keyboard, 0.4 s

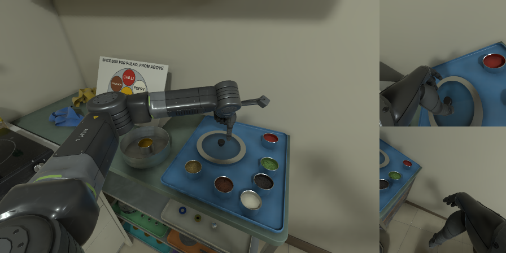R 392 266 120, 0 100 0, 56 0 83, 96, tips 15 -12 123, 21 106 124, 4 106 125, -13 107 122, -28 104 102. L 138 406 517, 8 100 2, -13 3 -99, 51, tips 14 -1 125, 15 -92 125, 6 -44 74, -10 -41 66, -22 -39 59. Base. Camera 498, -1 60 80, 100 2 0

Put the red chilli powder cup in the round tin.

L> d95 w3 e12 j3 x1
